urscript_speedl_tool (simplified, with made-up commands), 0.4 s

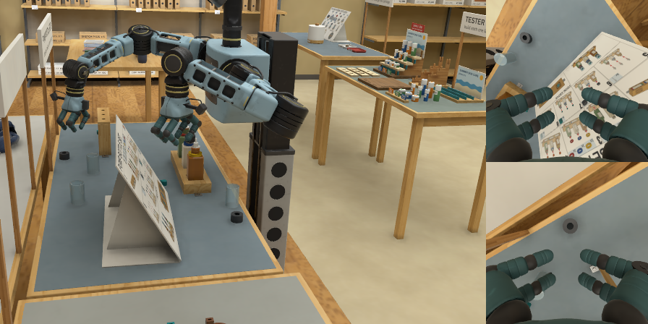R -574 619 1861, -10 99 -3, 23 5 97, 31, tips 19 -24 109, 19 24 109, -19 23 109, -19 -23 109. L -151 479 1370, 0 100 0, -56 0 -83, 33, tips 19 25 109, 19 -25 109, -19 -24 109, -19 25 109. Base. Camera 728, 2 35 94, 100 -5 0

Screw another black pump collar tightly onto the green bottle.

right: speedl(in_tool([0.063, 0.012, 0.070, 0.01, 0.02, -0.35]), a=5)
right: rq_move(185)
right: set_thumb([0.000, 0.000, 0.000])
right: set_index([0.000, 0.000, 0.000])
right: set_middle([0.000, 0.000, 0.000])
right: set_ring([0.000, 0.000, 0.000])
left: speedl(in_tool([0.000, 0.000, 0.000, 0.00, 0.00, 0.00]), a=5)
left: rq_move(179)
left: set_thumb([0.000, 0.000, 0.000])
left: set_index([0.000, 0.000, 0.000])
left: set_middle([0.000, 0.000, 0.000])
left: set_ring([0.000, 0.000, 0.000])
set_base([0.000, 0.000, 0.000])
